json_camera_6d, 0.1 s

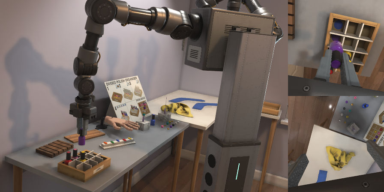R 306 -294 1926, -11 97 22, -99 -8 -12, 110. L -266 155 1312, -9 96 25, 87 20 -46, 17. Base. Camera 628, 10 -97 -23
{"right": {"position": [0.306, -0.294, 1.926], "rotation": [0.103, 0.233, -0.967, -0.989, -0.079, -0.124], "gripper": 0.110}, "left": {"position": [-0.266, 0.155, 1.312], "rotation": [0.490, -0.175, 0.854, 0.867, 0.196, -0.458], "gripper": 0.017}, "base": [0.000, 0.000, 0.000]}

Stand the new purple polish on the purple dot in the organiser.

{"right": {"position": [0.306, -0.294, 1.926], "rotation": [0.103, 0.233, -0.967, -0.989, -0.079, -0.124], "gripper": 0.110}, "left": {"position": [-0.267, 0.158, 1.313], "rotation": [0.490, -0.175, 0.854, 0.867, 0.196, -0.458], "gripper": 0.000}, "base": [0.000, 0.000, 0.000]}
